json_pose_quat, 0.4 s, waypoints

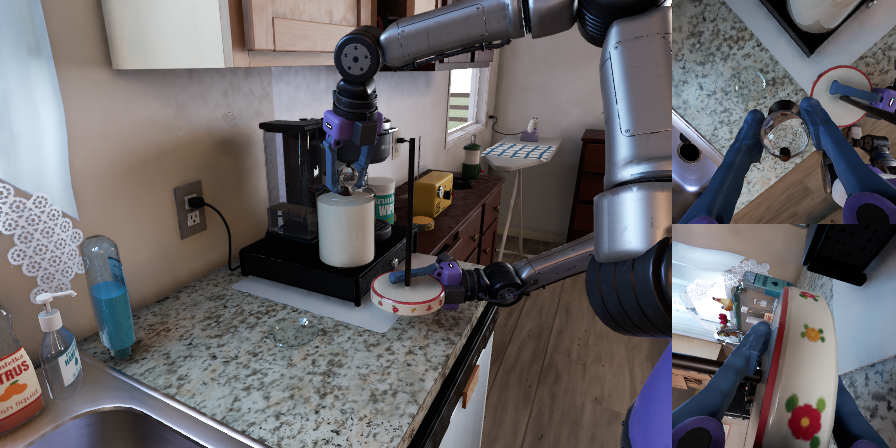R 494 346 78, 21 98 0, 0 0 -100, 26. L 474 453 309, 29 5 -96, 28 -96 4, 31. Camera -247 649 496, 91 -23 -34, -25 -97 -2
{"right": {"position": [0.494, 0.346, 0.078], "rotation": [0.703, -0.704, 0.072, -0.075], "gripper": 0.026}, "left": {"position": [0.474, 0.453, 0.309], "rotation": [0.002, -0.978, -0.145, -0.149], "gripper": 0.031}}

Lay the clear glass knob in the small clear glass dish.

{"right": {"position": [0.494, 0.346, 0.079], "rotation": [0.703, -0.704, 0.072, -0.074], "gripper": 0.000}, "left": {"position": [0.473, 0.511, 0.171], "rotation": [0.008, -0.959, -0.082, -0.271], "gripper": 0.021}}
